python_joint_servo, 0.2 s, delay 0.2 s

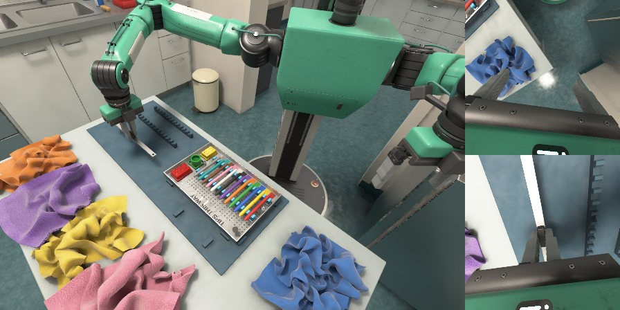R joints 52 102 -59 111 95 -81 -51, 389 -600 68, 0 0 -100, -88 48 -1, 11. L joints 109 35 -87 102 -72 100 -96, 540 127 251, 0 1 -100, -25 97 1, 110. Torso joints 559. Base. Camera 883 -165 598, -67 -12 -73, -22 97 5
right.servo_j([0.913, 1.787, -1.030, 1.938, 1.651, -1.419, -0.883])
right.gripper.move(0.011)
left.servo_j([1.904, 0.606, -1.522, 1.782, -1.249, 1.746, -1.679])
left.gripper.move(0.110)
torso.move(0.559)
base.move(0.000, 0.000, 0.000)

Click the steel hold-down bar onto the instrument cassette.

right.servo_j([0.918, 1.649, -0.930, 2.082, 1.601, -1.534, -0.609])
right.gripper.move(0.000)
